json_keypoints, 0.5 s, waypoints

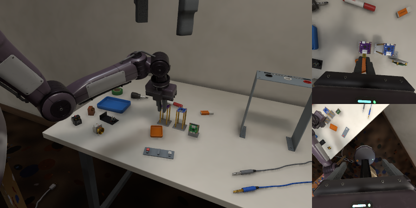R 376 -12 1281, 0 0 -100, 0 -100 0, 110. L 608 309 893, 20 14 -97, 57 -82 0, 10. Camera 194 -296 1323, 47 74 -49, 86 -52 4
{"right": {"points": [376.0, -11.5, 1400.8, 375.8, 53.3, 1280.6, 375.8, -76.7, 1280.9]}, "left": {"points": [584.2, 292.3, 1009.5, 616.5, 296.3, 893.0, 599.2, 321.1, 893.0]}}

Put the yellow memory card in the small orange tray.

{"right": {"points": [375.6, -11.8, 1400.9, 375.5, 53.1, 1280.8, 375.5, -76.9, 1280.9]}, "left": {"points": [560.7, 266.9, 985.3, 584.8, 273.6, 867.1, 563.5, 291.3, 867.0]}}
